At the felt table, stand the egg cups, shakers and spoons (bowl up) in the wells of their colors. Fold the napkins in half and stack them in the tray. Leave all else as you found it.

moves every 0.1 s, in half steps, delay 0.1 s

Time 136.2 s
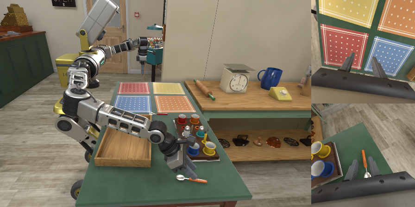C527 R538623360566574490485500401031e433566381 L477593555500600500508500400050e447556618

hold
R500502500
R500506500
R501510498
R501512498
R501512498
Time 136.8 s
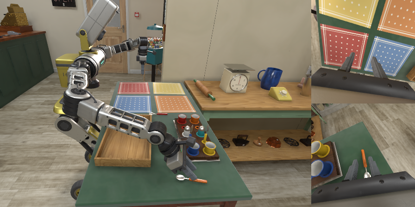C527 R538625360566574490485500401031e434566381 L477593555500600500508500400050e447556618

R500512500
R500512500
R501512498
R501512498
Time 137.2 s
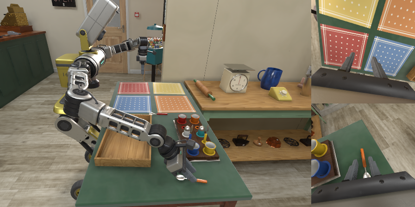C527 R538627360566574490485500401031e434567381 L477593555500600500508500400050e447556618

R501510498
R500510500
R500510500
R500510500
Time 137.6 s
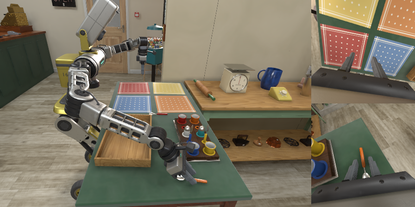C527 R538629359566574490485500401031e435567382 L477593555500600500508500400050e447556618

R500508500
hold
hold
R500500500500500500492
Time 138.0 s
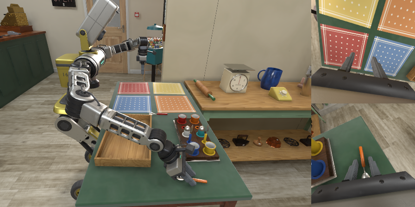C527 R538631359566574490485500401031e436568382 L477593555500600500508500400050e447556618

hold
hold
R500500500500500500492
hold
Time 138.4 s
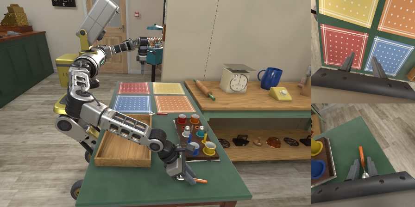C527 R538631359566574490485500401023e436568382 L477593555500600500508500400050e447556618

R500500500500500500494
hold
R501500498500500500496
hold
